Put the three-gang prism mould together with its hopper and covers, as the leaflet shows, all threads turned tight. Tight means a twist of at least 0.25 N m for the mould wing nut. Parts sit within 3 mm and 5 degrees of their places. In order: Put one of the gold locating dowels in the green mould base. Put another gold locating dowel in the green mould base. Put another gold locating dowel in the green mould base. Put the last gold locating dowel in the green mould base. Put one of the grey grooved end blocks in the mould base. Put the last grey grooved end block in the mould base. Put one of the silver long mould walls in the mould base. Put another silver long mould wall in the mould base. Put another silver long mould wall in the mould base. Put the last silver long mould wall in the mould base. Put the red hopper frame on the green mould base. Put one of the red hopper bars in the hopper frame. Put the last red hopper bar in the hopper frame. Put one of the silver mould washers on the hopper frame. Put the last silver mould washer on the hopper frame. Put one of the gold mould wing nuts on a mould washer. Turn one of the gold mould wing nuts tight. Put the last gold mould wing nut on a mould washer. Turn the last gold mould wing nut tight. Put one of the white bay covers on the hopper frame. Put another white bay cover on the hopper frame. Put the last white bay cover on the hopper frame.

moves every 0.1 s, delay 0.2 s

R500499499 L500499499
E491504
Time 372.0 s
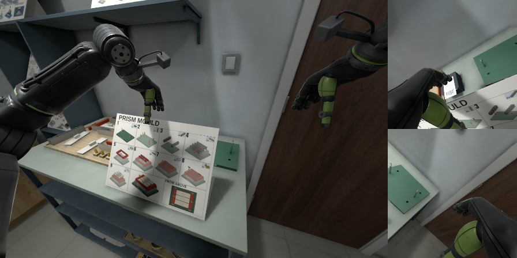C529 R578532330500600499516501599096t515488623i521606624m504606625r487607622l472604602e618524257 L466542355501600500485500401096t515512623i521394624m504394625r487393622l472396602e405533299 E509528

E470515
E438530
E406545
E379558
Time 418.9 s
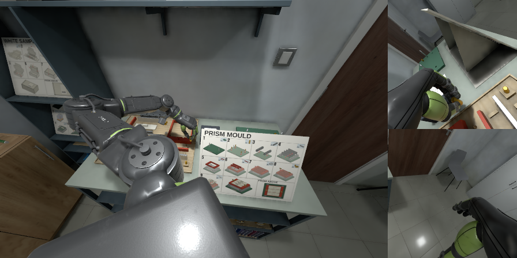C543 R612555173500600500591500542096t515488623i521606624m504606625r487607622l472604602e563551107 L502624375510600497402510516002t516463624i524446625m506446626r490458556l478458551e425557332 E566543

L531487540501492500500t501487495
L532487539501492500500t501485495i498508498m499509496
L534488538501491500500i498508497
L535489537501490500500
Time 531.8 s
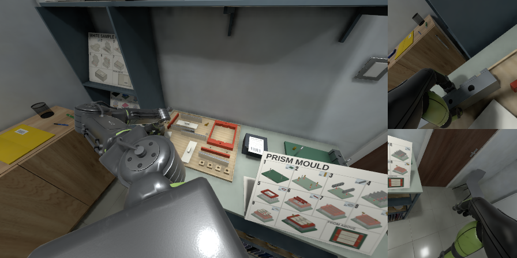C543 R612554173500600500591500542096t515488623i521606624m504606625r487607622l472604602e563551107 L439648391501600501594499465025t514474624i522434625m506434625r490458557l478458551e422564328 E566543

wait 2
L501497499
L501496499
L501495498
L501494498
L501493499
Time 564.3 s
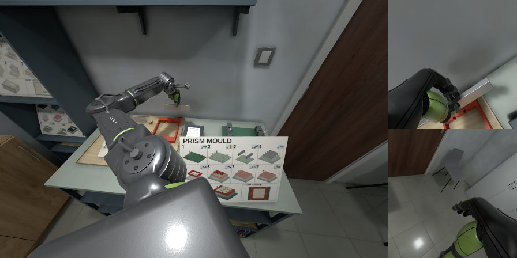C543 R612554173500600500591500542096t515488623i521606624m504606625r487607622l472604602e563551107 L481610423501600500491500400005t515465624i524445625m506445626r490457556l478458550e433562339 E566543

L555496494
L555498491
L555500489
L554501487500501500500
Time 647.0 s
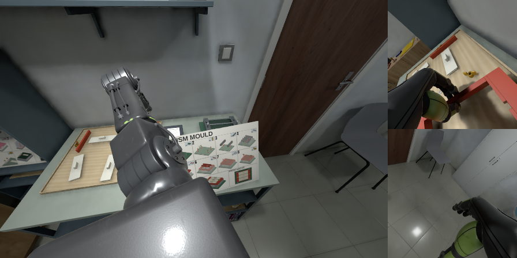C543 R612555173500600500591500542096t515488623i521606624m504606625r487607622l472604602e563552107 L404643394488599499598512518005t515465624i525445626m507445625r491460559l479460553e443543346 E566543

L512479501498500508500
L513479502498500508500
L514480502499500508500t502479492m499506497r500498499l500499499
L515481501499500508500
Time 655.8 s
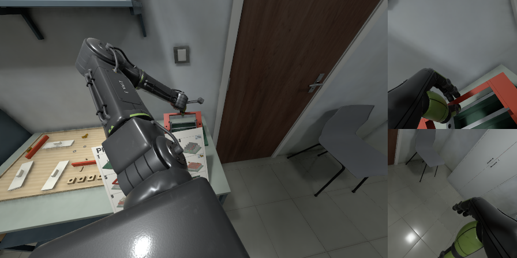C543 R611555173500600500591500542096t515488623i521606624m504606625r487607622l472604602e562552107 L484618409501599514517514403008t514467624i524445626m506444625r490457556l478459551e442526341 E566543

L499502505489500499500t503475490
L499499504493500499500
L500498504495500499500
L499498504496500500500
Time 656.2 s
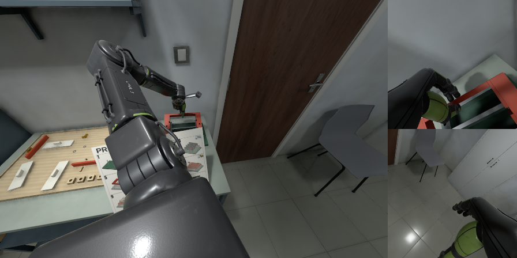C543 R612555173500600500591500542096t515488623i521606624m504606625r487607622l472604602e562552107 L483621413504600496517496402008t514467624i524445626m506443625r490457556l478459551e444528343 E566543

L499499503496500500500
hold
hold
Li497509496
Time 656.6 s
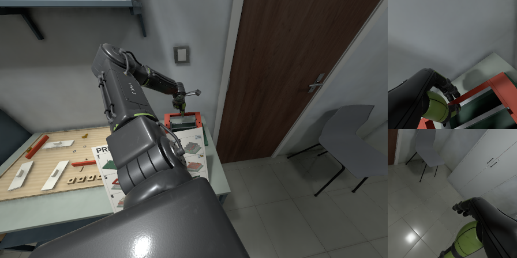C543 R611555173500600500591500542096t515488623i521606624m504606625r487607622l472604602e562552107 L483622415504600491517491402008t515466624i524444626m506443625r490457556l478459551e445530344 E566543

hold
hold
L501493498502499500500
L502489496505499500500
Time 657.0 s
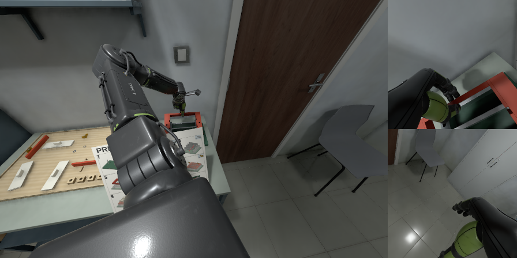C543 R611555173500600500591500542096t515488623i521606624m504606625r487607622l472604602e562552107 L483622415504600492517491402008t514466624i523444625m506443625r490457556l478459551e445530344 E566543

L503492495503499500500
L502497495
L501499497497499499500
L501500499496500499500
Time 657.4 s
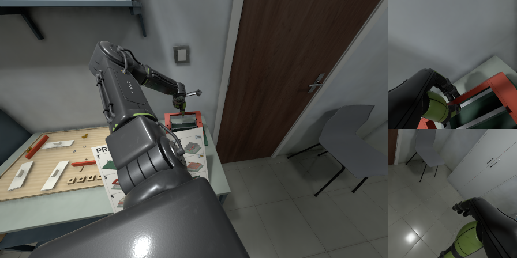C543 R611555173500600500591500542096t515488623i521606624m504606625r487607622l472604602e562552107 L484620414504600497518496402009t514466624i523443626m506441626r490457556l478459551e445528343 E566543

L501500500496500499500m500509497
L500499501496500499500
L500498502496500499500
L500498502497500500500
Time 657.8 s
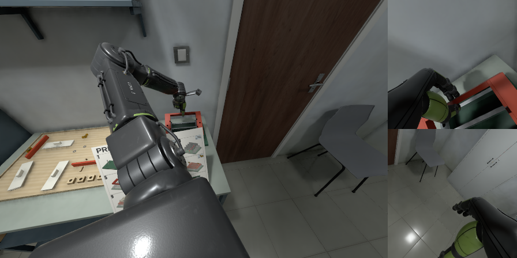C543 R612555173500600500591500542096t515488623i521606624m504606625r487607622l472604602e562552107 L484621414505600493518492402009t515466624i523443626m507442626r490457556l478459551e445529344 E566543

L500497501498500500500
hold
hold
hold
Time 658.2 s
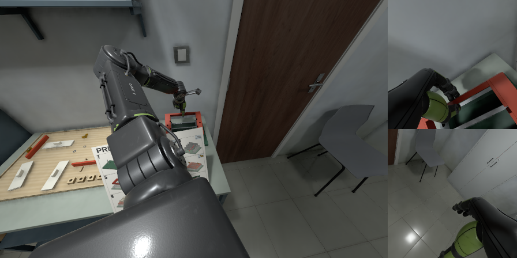C543 R611555173500600500591500542096t515488623i521606624m504606625r487607622l472604602e562552107 L484622415505599491518490402009t515466624i523443626m507442626r490457556l478459551e445530344 E566543

L499498501495500499500
L498500502491500498500
L497503503487500498500
L497507503485500498500
L499511502487500497500
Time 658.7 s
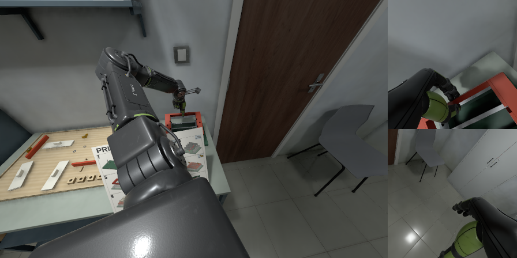C543 R611555173500600500591500542096t515488623i521606624m504606625r487607622l472604602e562552107 L483623416507598483518482403009t515466624i523443626m507442626r490457556l478459551e446534346 E566543

L499515500490500498500
L499517498
L499517497499500501500t503478491m499510496
L499515496501500501500
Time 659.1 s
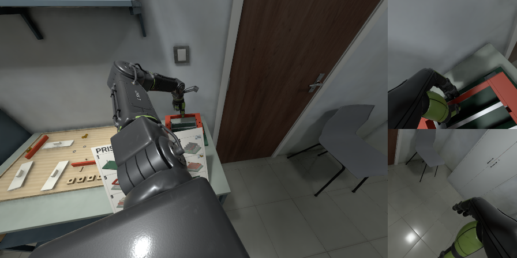C543 R612555173500600500591500542096t515488623i521606624m504606625r487607622l472604602e562552106 L483629417510594468517466407008t515465624i523442626m507441626r490457556l478459551e449543349 E566543

L499514495502500500500
L499512496i498513496m498512495
L499510496
L499506496
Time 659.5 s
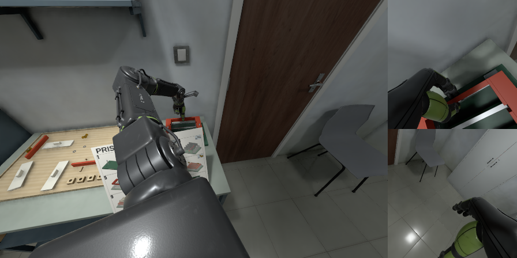C543 R612555172500600500591500542096t515488623i521606624m504606625r487607622l472604602e562552107 L483636417510595470517469406007t516463623i524442626m507441627r490457556l478459551e450545350 E566543

hold
L499498497
hold
L500496499499500500500t502481492m499512494
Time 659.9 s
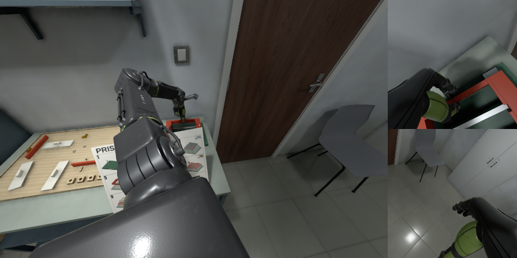C543 R612555172500600500591500542096t515488623i521606624m504606625r487607622l472604602e562552106 L483638417510595470517469407007t516463623i524442627m506441627r490457556l478459551e450546350 E566543

hold
hold
L499497498
L500496499499500500500
hold
